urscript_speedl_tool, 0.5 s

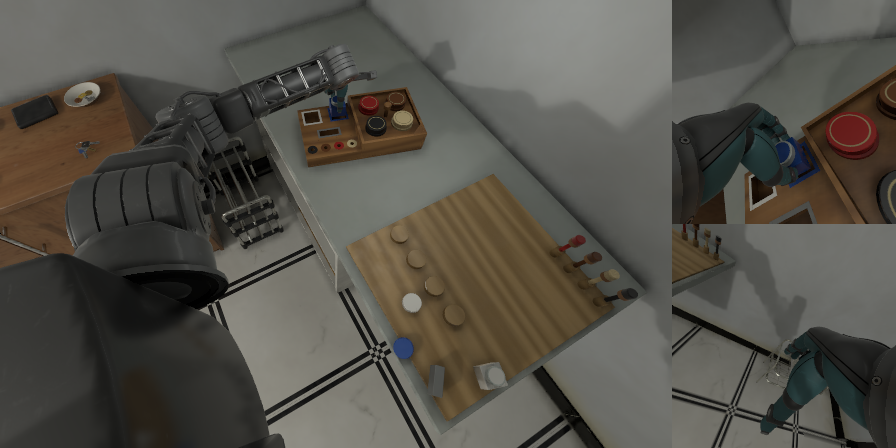R 342 573 -440, 0 100 0, 95 0 31, 96, tips 15 -12 123, 21 106 124, 4 106 125, -13 107 122. L 5 655 732, 1 100 0, 19 0 -98, 40, tips 15 -19 124, 24 -74 126, 6 -74 125, -10 -42 56. Base. Head 72 64. Camera 1501, 0 90 44, 100 0 0

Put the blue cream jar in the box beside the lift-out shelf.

speedl(in_tool([0.000, 0.000, 0.000, 0.00, 0.00, 0.00]), a=5) # right
rq_move(0) # right
set_thumb([0.000, 0.000, 0.000]) # right
set_index([0.000, 0.000, 0.000]) # right
set_middle([0.000, 0.000, 0.000]) # right
set_ring([0.000, 0.000, 0.000]) # right
speedl(in_tool([0.002, 0.000, 0.023, 0.00, 0.01, -0.06]), a=5) # left
rq_move(189) # left
set_thumb([0.000, 0.000, 0.000]) # left
set_index([0.000, 0.000, 0.000]) # left
set_middle([0.000, 0.000, 0.000]) # left
set_ring([0.000, 0.000, 0.000]) # left
set_base([0.000, 0.000, 0.000])
set_head([0.00, 0.00])
